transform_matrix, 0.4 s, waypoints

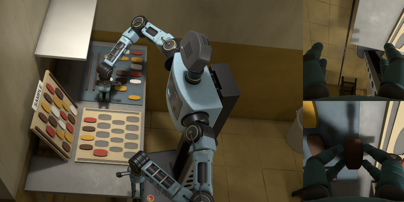R 392 -324 59, 0 0 -100, 22 98 0, 33, tips 19 -25 130, 19 24 131, -19 25 131, -19 -25 131. L 322 270 172, 0 0 -100, 0 -100 0, 112, tips 19 66 131, 19 -66 131, -19 -66 131, -19 66 131. Base. Camera 524 829 1628, -20 -55 -81, -97 20 11
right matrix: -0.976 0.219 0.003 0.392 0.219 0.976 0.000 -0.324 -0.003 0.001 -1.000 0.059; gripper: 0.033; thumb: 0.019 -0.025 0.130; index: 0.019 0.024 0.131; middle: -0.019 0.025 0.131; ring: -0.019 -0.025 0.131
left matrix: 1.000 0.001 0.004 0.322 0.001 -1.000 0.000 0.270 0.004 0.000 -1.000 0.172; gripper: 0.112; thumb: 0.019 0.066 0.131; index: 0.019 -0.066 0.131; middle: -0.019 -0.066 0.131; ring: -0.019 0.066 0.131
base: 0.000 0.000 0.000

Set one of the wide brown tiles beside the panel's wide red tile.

right matrix: -0.976 0.218 0.002 0.423 0.218 0.976 0.001 -0.150 -0.002 0.001 -1.000 0.062; gripper: 0.018; thumb: 0.019 -0.019 0.129; index: 0.019 0.015 0.128; middle: -0.019 0.015 0.128; ring: -0.019 -0.015 0.128
left matrix: 1.000 0.001 0.003 0.322 0.001 -1.000 0.000 0.271 0.003 0.000 -1.000 0.171
